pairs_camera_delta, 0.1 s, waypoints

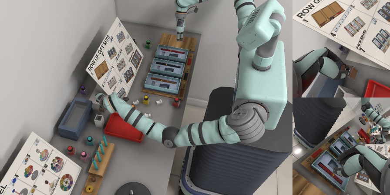R 198 -348 1514, 9 45 89, -26 87 -41, 20, tips 13 23 105, 20 55 105, 5 55 105. L -220 35 1313, -13 48 86, 67 69 -28, 10, tips 13 -23 104, 13 -53 105, 6 -38 53. Base. Camera 1142, 0 -61 -79

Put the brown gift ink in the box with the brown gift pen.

R: position x=+0 y=+0 z=+0 grip=-1 thumb thumb_x=+0 thumb_y=+0 thumb_z=+0 index index_x=+0 index_y=-1 index_z=+0 middle middle_x=+0 middle_y=+0 middle_z=+0 | L: position x=+20 y=-2 z=-14 rotation rx=+0.1 ry=+1.7 rz=+2.0 grip=-10 thumb thumb_x=+2 thumb_y=-19 thumb_z=-6 index index_x=+4 index_y=+17 index_z=-6 middle middle_x=+0 middle_y=+0 middle_z=+0 | base forward=+0 left=+0 turn_left=+0.0
